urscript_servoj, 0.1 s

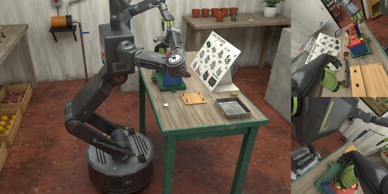R joints 95 61 -74 134 124 -71 -29, 259 -121 993, 0 -1 -100, -24 97 -1, 47, tips 15 14 125, 24 76 125, 6 77 125, -10 41 65, -21 39 59. L joints 102 65 -77 96 121 -84 -36, 436 263 1061, 0 0 -100, -28 96 0, 45, tips 15 -17 124, 24 -77 125, 6 -77 125, -10 -40 66, -21 -39 59. Torso joints 340. Base. Camera -245 -1541 1615, 24 83 -50, 96 -28 0
servoj([1.6647, 1.0595, -1.2908, 2.3426, 2.1667, -1.2360, -0.5056]) # right
rq_move(130) # right
set_thumb([0.015, 0.014, 0.125]) # right
set_index([0.024, 0.076, 0.125]) # right
set_middle([0.006, 0.077, 0.125]) # right
set_ring([-0.010, 0.041, 0.065]) # right
set_little([-0.021, 0.039, 0.059]) # right
servoj([1.7885, 1.1320, -1.3381, 1.6742, 2.1196, -1.4738, -0.6293]) # left
rq_move(135) # left
set_thumb([0.015, -0.017, 0.124]) # left
set_index([0.024, -0.077, 0.125]) # left
set_middle([0.006, -0.077, 0.125]) # left
set_ring([-0.010, -0.040, 0.066]) # left
set_little([-0.021, -0.039, 0.059]) # left
set_torso([0.340])
set_base([0.000, 0.000, 0.0000])

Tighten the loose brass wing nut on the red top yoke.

servoj([1.6578, 0.9757, -1.3057, 2.2852, 2.1292, -1.2231, -0.4831]) # right
rq_move(137) # right
set_thumb([0.015, 0.017, 0.125]) # right
servoj([1.7881, 1.1316, -1.3383, 1.6732, 2.1195, -1.4736, -0.6302]) # left
rq_move(134) # left
set_thumb([0.015, -0.016, 0.124]) # left
set_little([-0.021, -0.040, 0.059]) # left
set_base([0.000, 0.000, -0.0003])
